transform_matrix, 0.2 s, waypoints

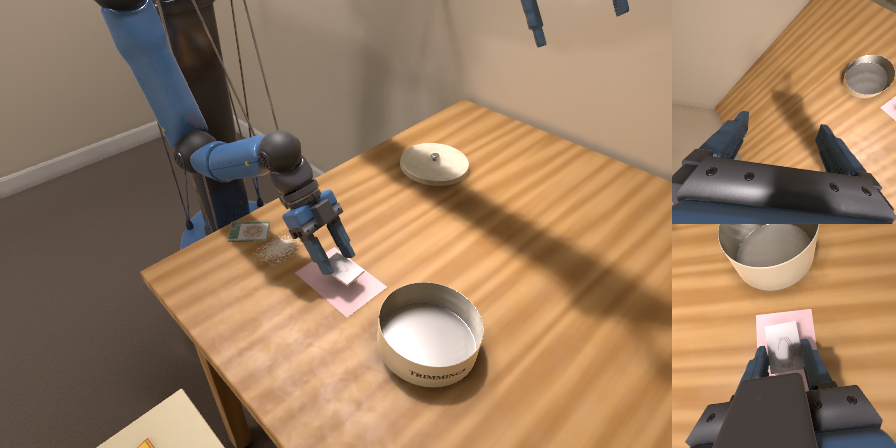R 662 -166 51, 60 4 -80, 7 -100 0, 47. L 842 140 448, 58 -6 -81, -68 -59 -44, 94. Camera 1115 -569 673, -56 50 -66, 67 74 -1
right matrix: 0.797 0.074 0.599 0.662 0.059 -0.997 0.045 -0.166 0.601 0.000 -0.799 0.051; gripper: 0.047
left matrix: 0.447 -0.678 0.583 0.842 -0.808 -0.586 -0.061 0.140 0.383 -0.444 -0.810 0.448; gripper: 0.094

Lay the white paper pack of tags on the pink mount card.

right matrix: 0.797 0.083 0.599 0.662 0.066 -0.997 0.050 -0.166 0.601 0.000 -0.799 0.038; gripper: 0.041
left matrix: 0.447 -0.678 0.583 0.842 -0.808 -0.586 -0.061 0.139 0.383 -0.445 -0.810 0.448
